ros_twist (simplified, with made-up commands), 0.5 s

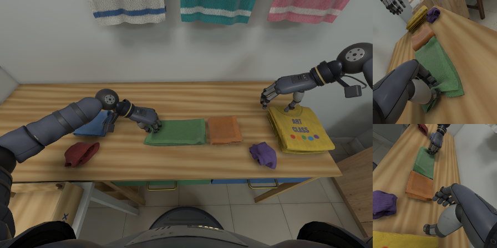R 493 -323 943, 0 0 -100, 24 97 0, 60, tips 15 9 124, 21 84 125, 4 84 125, -13 85 122, -28 87 110. L 480 145 799, 0 -9 -100, -4 99 -9, 1, tips 13 -37 124, 16 -53 125, 3 -53 125, -13 -47 121, -28 -49 109. Base. Head 0 54. Camera 122 0 1354, 58 0 -81, 0 -100 0

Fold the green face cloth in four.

right_twist: {linear: {x: 0.000, y: 0.000, z: 0.000}, angular: {x: 0.00, y: 0.00, z: 0.00}}
right_gripper: {position: 0.060}
right_thumb: {thumb_x: 0.000, thumb_y: 0.000, thumb_z: 0.000}
right_index: {index_x: 0.000, index_y: 0.000, index_z: 0.000}
right_middle: {middle_x: 0.000, middle_y: 0.000, middle_z: 0.000}
right_ring: {ring_x: 0.000, ring_y: 0.000, ring_z: 0.000}
right_little: {little_x: 0.000, little_y: 0.000, little_z: 0.000}
left_twist: {linear: {x: 0.001, y: -0.003, z: 0.014}, angular: {x: 0.06, y: -0.01, z: 0.00}}
left_gripper: {position: 0.000}
left_thumb: {thumb_x: 0.000, thumb_y: 0.000, thumb_z: 0.000}
left_index: {index_x: 0.000, index_y: 0.000, index_z: 0.000}
left_middle: {middle_x: 0.000, middle_y: 0.000, middle_z: 0.000}
left_ring: {ring_x: 0.000, ring_y: 0.000, ring_z: 0.000}
left_little: {little_x: 0.000, little_y: 0.000, little_z: 0.000}
cmd_vel: {linear: {x: 0.000, y: 0.000}, angular: {z: 0.000}}
head: {pan: 0.00, tilt: 0.00}
